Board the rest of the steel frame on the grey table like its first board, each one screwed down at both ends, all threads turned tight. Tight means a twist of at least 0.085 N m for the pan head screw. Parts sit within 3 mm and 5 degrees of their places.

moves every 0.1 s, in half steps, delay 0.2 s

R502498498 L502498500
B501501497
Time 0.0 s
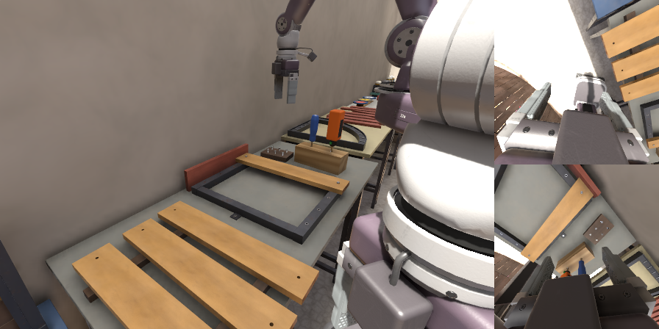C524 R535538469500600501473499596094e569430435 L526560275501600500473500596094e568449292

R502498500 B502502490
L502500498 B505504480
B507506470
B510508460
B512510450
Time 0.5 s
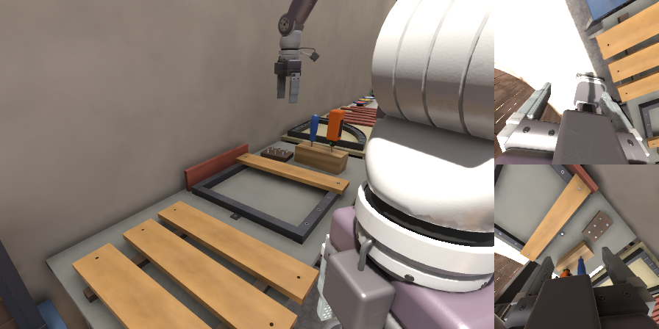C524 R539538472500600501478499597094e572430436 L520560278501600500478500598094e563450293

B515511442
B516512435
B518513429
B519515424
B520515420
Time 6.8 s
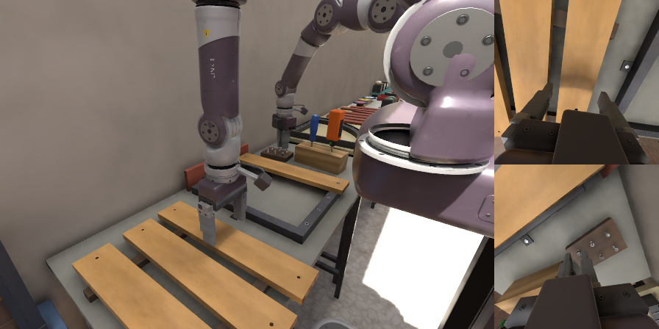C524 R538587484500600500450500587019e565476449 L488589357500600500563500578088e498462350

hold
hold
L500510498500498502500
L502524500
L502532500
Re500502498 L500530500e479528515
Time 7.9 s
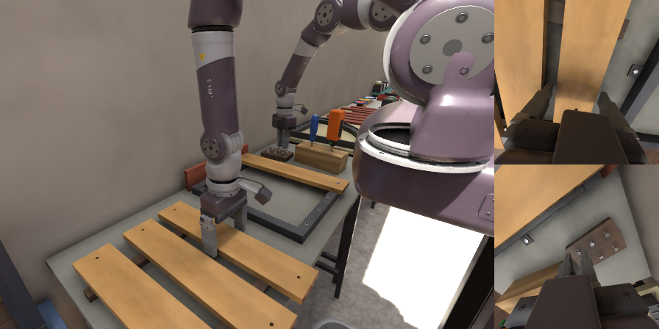C524 R538587484500600500450500587019e565476449 L488597357500600500562500579088e494470354

L500498498500500500460
L500498498500500500460
L502500498500500500460
L502500498500500500490
L502500498500500500490
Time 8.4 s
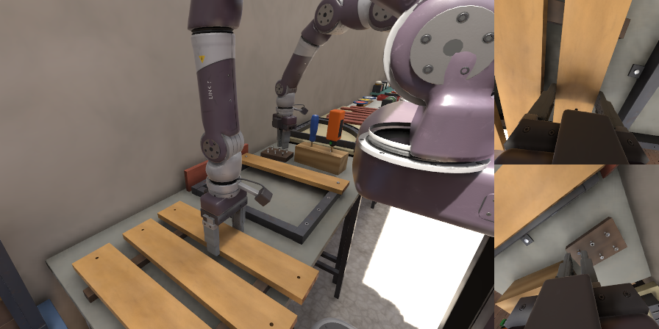C524 R538587484500600500450500587019e565476449 L488597357500600500562500579074e494470354

L502500498500500500490
hold
hold
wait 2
L500478500
L504458504
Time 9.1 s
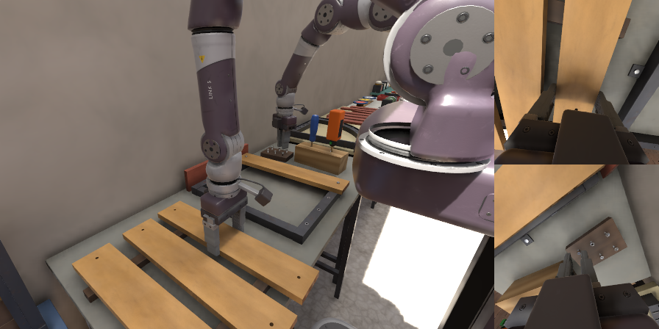C524 R538587484500600500450500587019e565476449 L489597357500600500562500579074e494470354

L518450529
L536454557
L546470582
L551488594500502500500
L553496598
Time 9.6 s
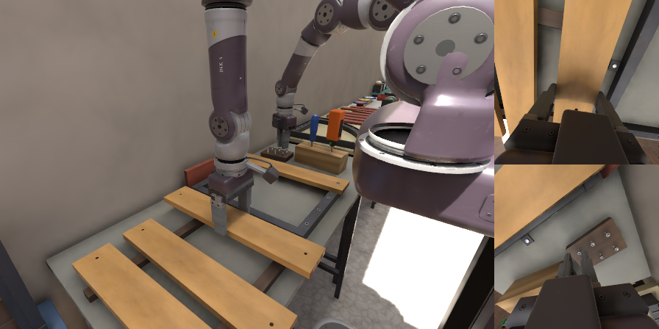C524 R538587484500600500450500587019e565476449 L495588367500600500562500579074e502461361

L553494600
L553494598
L555496596
L557498596
L557498596
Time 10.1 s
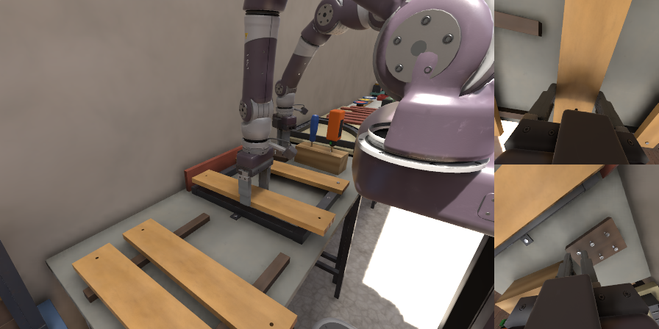C524 R538587484500600500450500587019e565475449 L509587393499600499562501578074e518462377

L555498594
R500498498 L552498590504502500500
L545502577
L536508561
L522514536
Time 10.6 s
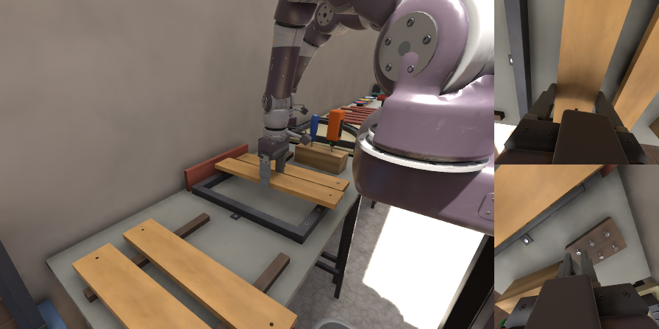C524 R538587484500600500450500587019e565476449 L523588416499600499563501578074e531468386

L509516517
L502510504
hold
hold
hold
